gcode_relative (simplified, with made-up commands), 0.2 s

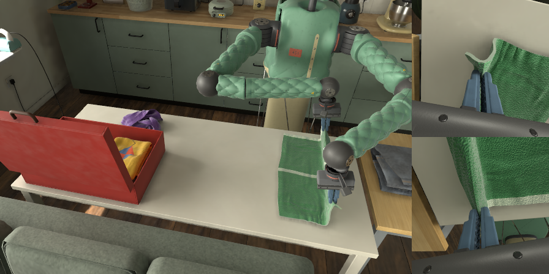R 583 113 898, 0 18 -98, 1 -98 -18, 4. L 1003 104 898, 0 18 -98, 0 -98 -18, 4. Base. Camera 1766 -192 1739, -76 -16 -64, -21 98 1

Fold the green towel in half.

T1 G91 G1 X0.1 Y-17.0 Z2.7 A2.7 B-0.3 C0.0 S1.7
T2 G91 G1 X0.1 Y-17.3 Z3.9 A2.5 B0.0 C0.0 S1.4
